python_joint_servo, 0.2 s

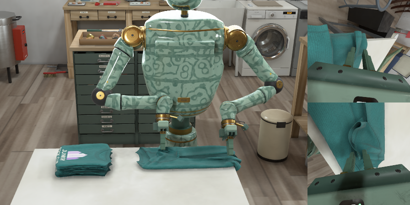R joints 30 33 -91 123 35 -110 35, 273 -102 824, 45 -1 -89, 89 1 45, 22. L joints 2 46 -58 122 2 -76 9, 328 204 820, 66 -1 -75, 75 4 66, 22. Torso joints 405. Base. Camera 2086 -177 1803, -92 2 -38, 2 100 1
right.servo_j([0.532, 0.581, -1.582, 2.151, 0.604, -1.919, 0.614])
right.gripper.move(0.022)
left.servo_j([0.043, 0.808, -1.013, 2.125, 0.036, -1.326, 0.161])
left.gripper.move(0.022)
torso.move(0.405)
base.move(0.000, 0.000, 0.000)

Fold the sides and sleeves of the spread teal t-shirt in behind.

right.servo_j([0.519, 0.585, -1.556, 2.190, 0.668, -1.968, 0.620])
right.gripper.move(0.025)
left.servo_j([0.005, 0.826, -1.011, 2.169, 0.015, -1.349, 0.179])
left.gripper.move(0.025)
